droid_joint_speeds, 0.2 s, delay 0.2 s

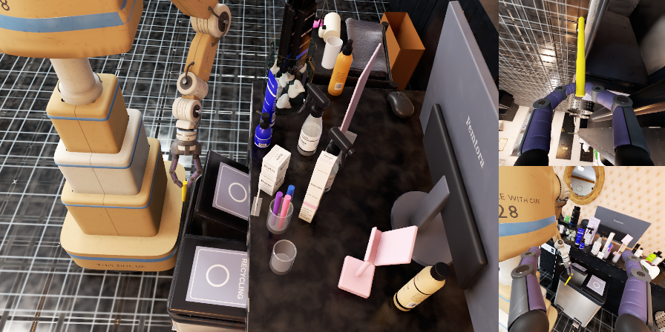R joints 60 45 -46 99 -58 54 129, 328 -99 1250, -34 94 -7, 91 35 24, 126, tips 0 -74 146, 0 74 147. L joints -35 26 -17 95 7 -23 -51, 219 332 725, 57 -2 -82, -16 98 -14, 8, tips 0 11 145, 0 -14 147. Torso joints 616. Camera 892 490 1760, -59 3 -81, -2 100 6

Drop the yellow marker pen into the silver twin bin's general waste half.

[0.00, 0.00, 0.00, 0.00, 0.00, 0.00, 0.00, 0.00, 0.000, 0.000, 0.000, 0.000, 0.000, 0.000, -0.14, 0.05, 0.05, 0.27, 0.30, -0.26, -0.29, 1.00, 0.000, 0.000, 0.000, 0.000, 0.000, 0.000, 0.000]
